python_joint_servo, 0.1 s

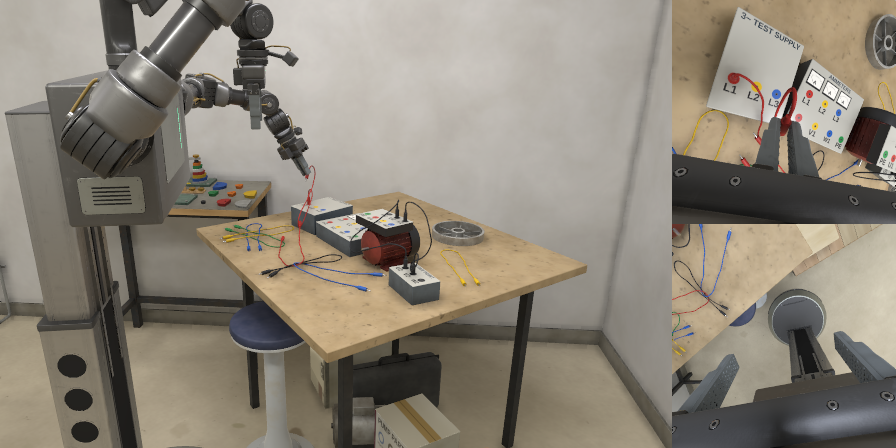R joints 139 -4 -87 109 -69 45 -147, 312 55 524, 0 0 -100, 0 -100 0, 110. L joints 73 89 -86 75 -50 10 -57, 450 733 230, 47 -2 -88, 60 -73 34, 10. Torso joints 846. Base. Camera 366 -1183 709, 10 94 -34, 99 -10 0
right.servo_j([2.422, -0.074, -1.513, 1.894, -1.203, 0.781, -2.566])
right.gripper.move(0.110)
left.servo_j([1.270, 1.554, -1.499, 1.307, -0.867, 0.180, -1.003])
left.gripper.move(0.010)
torso.move(0.846)
base.move(0.000, 0.000, 0.000)

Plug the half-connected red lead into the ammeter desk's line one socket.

right.servo_j([2.420, -0.074, -1.513, 1.896, -1.203, 0.780, -2.564])
left.servo_j([1.257, 1.448, -1.501, 1.251, -0.753, 0.050, -1.012])
left.gripper.move(0.000)
